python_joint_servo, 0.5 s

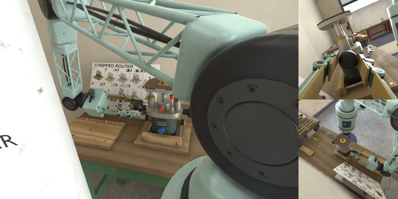R joints -26 73 88 -34 105 -160, 597 72 899, -52 -85 0, -73 45 -50, 52. Torso joints 162. Base. Camera -82 164 1276, 87 -20 -45, -25 -97 -6
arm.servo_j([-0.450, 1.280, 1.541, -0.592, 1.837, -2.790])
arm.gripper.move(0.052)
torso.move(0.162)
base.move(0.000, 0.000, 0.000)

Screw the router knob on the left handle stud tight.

arm.servo_j([-0.451, 1.281, 1.541, -0.593, 1.837, -2.475])
arm.gripper.move(0.038)
